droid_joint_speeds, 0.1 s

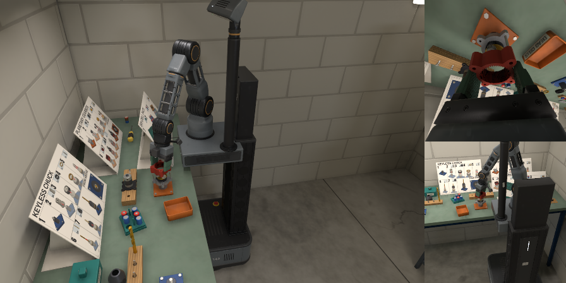R joints -51 13 136 -3 19 7, 284 269 139, 14 15 -98, -72 69 0, 66. Torso joints 583. Base. Camera 253 1312 915, -16 -83 -54, -98 19 1

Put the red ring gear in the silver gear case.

[-0.02, 0.04, 0.04, 0.07, -0.16, -0.03, 0.41, 0.000, 0.000, 0.000, 0.00]
